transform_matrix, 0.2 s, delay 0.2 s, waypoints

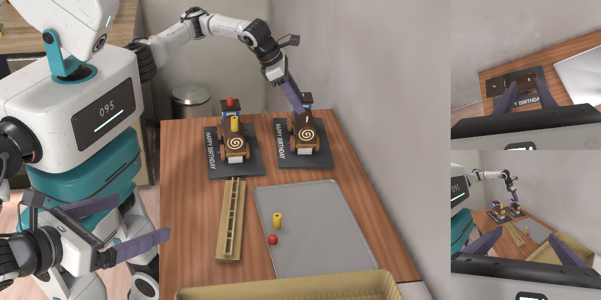R 400 -222 319, 21 91 -35, 98 -21 4, 128. L 433 494 178, 47 22 -86, 39 -92 -2, 50. Base. Camera 846 -671 929, -40 69 -60, 87 49 -2
right matrix: 0.036 0.977 0.212 0.400 0.347 -0.211 0.914 -0.222 0.937 0.040 -0.346 0.319; gripper: 0.128
left matrix: 0.790 0.395 0.469 0.433 0.331 -0.919 0.216 0.494 0.516 -0.015 -0.857 0.178; gripper: 0.050
base: 0.000 0.000 0.000

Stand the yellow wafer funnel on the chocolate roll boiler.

right matrix: 0.036 0.977 0.212 0.400 0.347 -0.211 0.914 -0.223 0.937 0.041 -0.346 0.319
left matrix: 0.841 0.314 0.441 0.456 0.273 -0.950 0.154 0.401 0.467 -0.009 -0.884 0.155; gripper: 0.034
